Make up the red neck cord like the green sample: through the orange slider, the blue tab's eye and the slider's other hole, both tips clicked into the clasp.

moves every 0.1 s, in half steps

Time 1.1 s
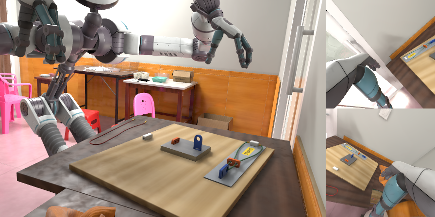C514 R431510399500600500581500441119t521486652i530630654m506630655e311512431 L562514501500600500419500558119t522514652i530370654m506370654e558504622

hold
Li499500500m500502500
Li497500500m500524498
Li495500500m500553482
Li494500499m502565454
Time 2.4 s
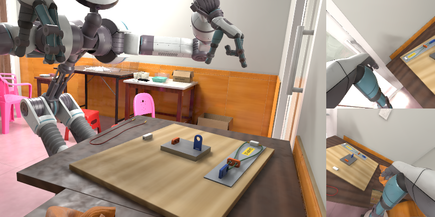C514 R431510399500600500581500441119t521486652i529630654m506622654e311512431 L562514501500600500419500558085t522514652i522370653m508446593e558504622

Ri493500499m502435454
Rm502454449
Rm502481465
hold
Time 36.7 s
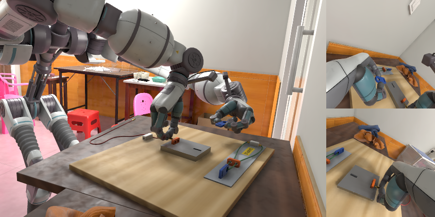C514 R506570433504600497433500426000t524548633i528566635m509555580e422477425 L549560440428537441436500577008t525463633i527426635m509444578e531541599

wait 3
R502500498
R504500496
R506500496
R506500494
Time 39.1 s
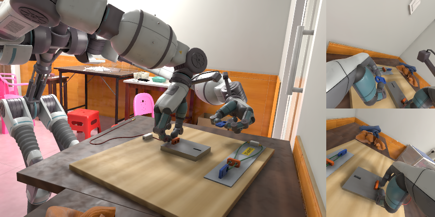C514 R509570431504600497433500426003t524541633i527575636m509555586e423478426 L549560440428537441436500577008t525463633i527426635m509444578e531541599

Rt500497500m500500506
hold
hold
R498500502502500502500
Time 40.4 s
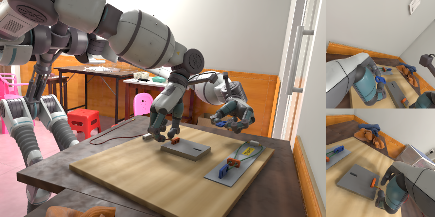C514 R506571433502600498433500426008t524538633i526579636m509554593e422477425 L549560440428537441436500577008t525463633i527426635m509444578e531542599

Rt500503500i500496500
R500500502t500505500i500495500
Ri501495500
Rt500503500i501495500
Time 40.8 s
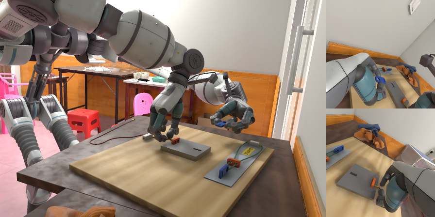C514 R506571433502600498433500426001t524542633i527574636m509554593e422477425 L549560440428537441436500577008t525463633i527426635m509444578e531542599

Rt500502500i501495500
Rt500503500i500495500
Rt500504500i500495500
Rt500504500i500495500
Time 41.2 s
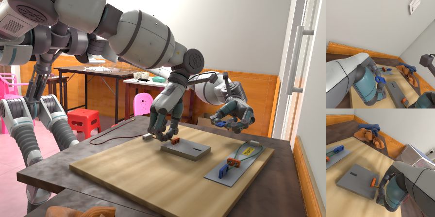C514 R506571433502600498433500426000t524546633i527567636m509554593e422477425 L549560440428537441436500577008t525463633i527426635m509444578e531542599

Rt500504500
Rt500504500
Rt500505500i500498499
Rt500505499i501496498
Rt501505499
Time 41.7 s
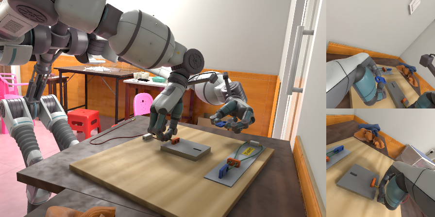C514 R506571433502600498433500426000t524550634i528566636m509554593e422477425 L549560440428537441436500577008t525463633i527426635m509444578e531542599

Rt501506499
Rt500502498i500497498m500500499
Rt501504497i501495497m500500497
Rt501506496i501493496m500499496
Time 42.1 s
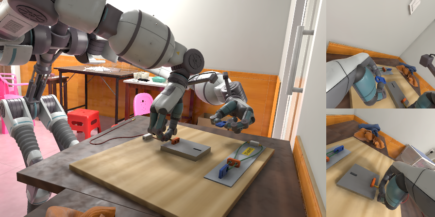C514 R506571433502600498433500426000t524550634i528565636m509555592e422477425 L549560440428537441436500577008t525463633i527426635m509444578e531542599

Rm500500496
R502498498m500500496
R504494496m500500496
R509492493m500500496
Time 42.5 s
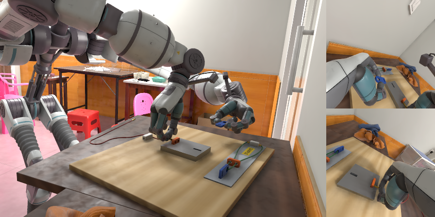C514 R506570433502600498433500426000t524550634i528565636m509554586e422477425 L549560440428537441436500577008t525463633i527426635m509444578e531542599

R511494493m500500496
R513498493m500500496
R513502491m500500496
R511504491
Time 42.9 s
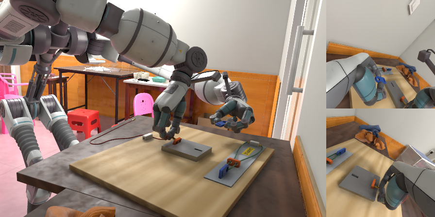C514 R508569432502600498433500426000t524551634i528565636m509554581e423477426 L549560440428537441436500577008t525463633i527426635m509444578e531542599

Rm500501498
Rm500501498
hold
hold
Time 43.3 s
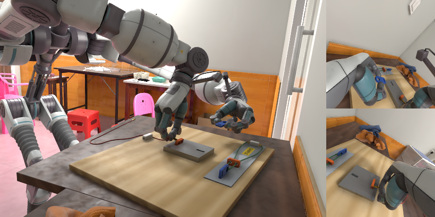C514 R509570431502600498433500426000t524550634i528565636m509555579e424477426 L549560440428537441436500577008t525463633i527426635m509444578e531542599

hold
R498502502
R494502504
R492500505
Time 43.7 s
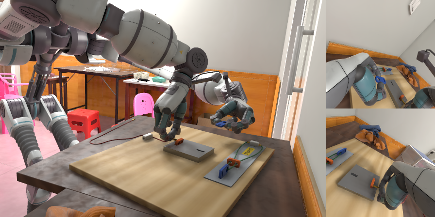C514 R508570431502600498433500426000t524550634i528565636m509555578e423477426 L549560440428537441436500577008t525463633i527426635m509444578e531542599

R492498505
R492498505
R494500506
R496500504
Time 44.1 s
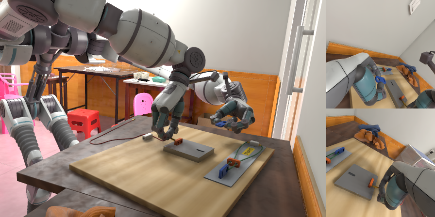C514 R507570432502600498433500426000t524550634i528565636m509555578e422477425 L549560440428537441436500577008t525463633i527426635m509444578e531542599

hold
hold
hold
R500506500
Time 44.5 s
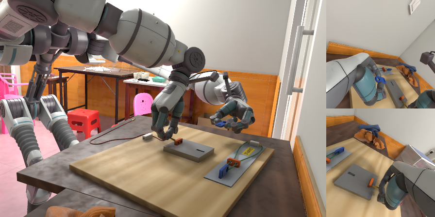C514 R507570433502600498433500426000t524550634i528565636m509555578e422477425 L549560440428537441436500577008t525463633i527426635m509444578e531542599

R502510502
R504508500
R506502498
R504500496
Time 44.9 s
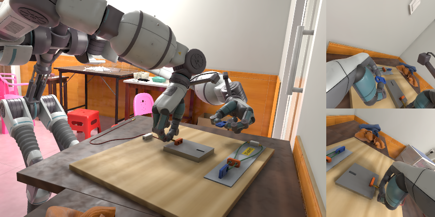C514 R507571432502600498433500426000t524550634i528565636m509555578e423478425 L549560440428537441436500577008t525463633i527426635m509444578e531542599

R504500496
R504498494
R506498494
R506496496
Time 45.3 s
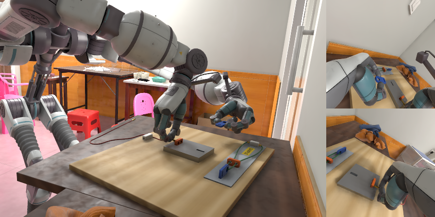C514 R508571432502600498433500426000t524550634i528565636m509555578e423478426 L549560440428537441436500577008t525463633i527426635m509444578e531542599

R504496496
hold
R502500498
hold
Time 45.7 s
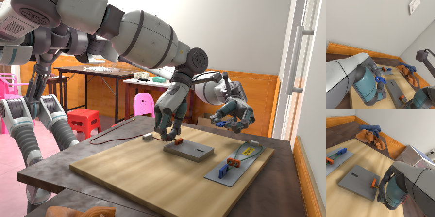C514 R509570431502600498433500426000t524550634i528565636m509555578e424478426 L549560440428537441436500577008t525463633i527426635m509444578e531542599

hold
hold
R498500500
R498498500
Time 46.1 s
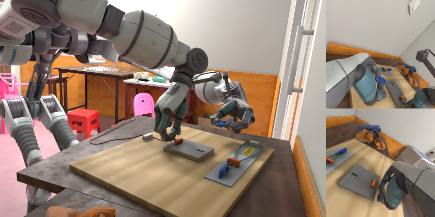C514 R509570431502600498433500426000t524550634i528565636m509555578e424478426 L549560440428537441436500577008t525463633i527426635m509444578e531542599

R498498500
hold
hold
hold
Rt501505497i501495497m500500501
